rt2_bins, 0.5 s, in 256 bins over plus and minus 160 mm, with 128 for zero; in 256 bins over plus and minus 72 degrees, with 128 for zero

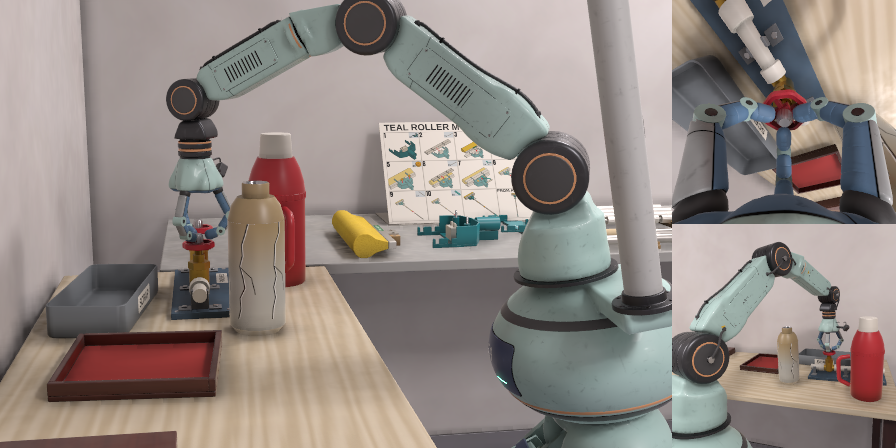R 547 -192 903, 0 -1 -100, -57 82 0, 23, tips 0 -20 132, 17 10 132, -17 10 132. Base. Camera 373 1413 1227, -5 -98 -18, -100 5 0

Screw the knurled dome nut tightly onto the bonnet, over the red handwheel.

0 128 128 128 128 128 128 229 128 132 128 125 126 128 131 126 128 128 128 128
